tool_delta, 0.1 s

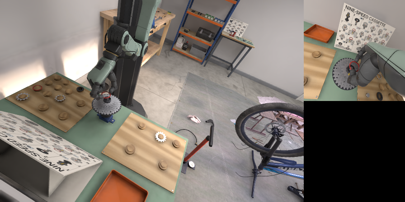R -89 473 472, 21 98 -6, -61 8 -79, 19, tips 23 29 129, 23 82 131, 8 53 82, -13 50 72. Base. Camera 637, 18 68 71, 97 -26 0

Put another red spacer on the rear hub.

R502499516500500500496t500502499i501496499m500500500r500500500 B500500500
